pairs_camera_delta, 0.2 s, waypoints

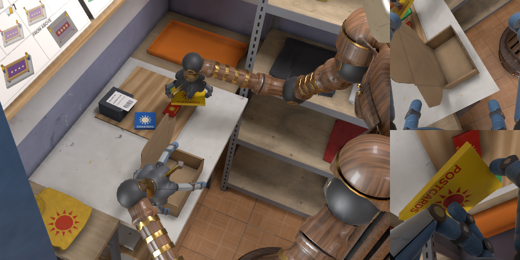R -29 -157 1995, -7 34 94, 1 -94 34, 0, tips 0 34 117, 81 0 181, 0 -2 161, -82 0 181. L -80 159 1493, 31 -4 95, 94 15 -30, 195, tips 0 110 179, 110 0 179, 0 -110 179, -110 0 179. Base. Camera 1555, 7 -65 -76

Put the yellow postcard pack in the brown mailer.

R: position x=+38 y=+60 z=-52 rotation rx=-1.8 ry=-10.1 rz=-12.6 thumb thumb_x=+0 thumb_y=+0 thumb_z=+3 index index_x=-12 index_y=+0 index_z=+0 middle middle_x=+0 middle_y=-7 middle_z=-5 ring ring_x=+13 ring_y=+0 ring_z=+0 | L: position x=+0 y=+0 z=+0 rotation rx=+0.0 ry=-0.5 rz=+0.0 thumb thumb_x=+0 thumb_y=+0 thumb_z=+0 middle middle_x=+0 middle_y=+0 middle_z=+0 | base forward=+0 left=+0 turn_left=+0.0
